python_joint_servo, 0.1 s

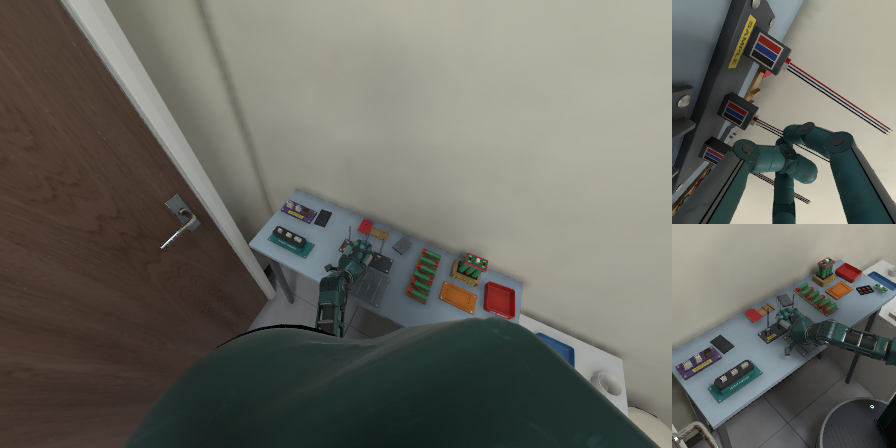R joints 40 -3 88 -24 -47 34, 386 -372 76, 44 -89 -12, 7 -10 99, 9, tips 0 22 118, 7 4 151, -7 4 151. Torso joints 720. Base. Head -35 55. Camera 89 -41 824, 47 -33 -82, -57 -82 0
arm.servo_j([0.689, -0.058, 1.539, -0.415, -0.825, 0.592])
arm.gripper.move(0.009)
arm.move_thumb(0.000, 0.022, 0.118)
arm.move_index(0.007, 0.004, 0.151)
arm.move_middle(-0.007, 0.004, 0.151)
torso.move(0.720)
base.move(0.000, 0.000, 0.000)
head.move(-0.610, 0.960)

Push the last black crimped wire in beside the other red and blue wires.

arm.servo_j([0.690, -0.056, 1.530, -0.418, -0.817, 0.596])
arm.gripper.move(0.000)
arm.move_index(0.003, 0.002, 0.148)
arm.move_middle(-0.003, 0.002, 0.148)
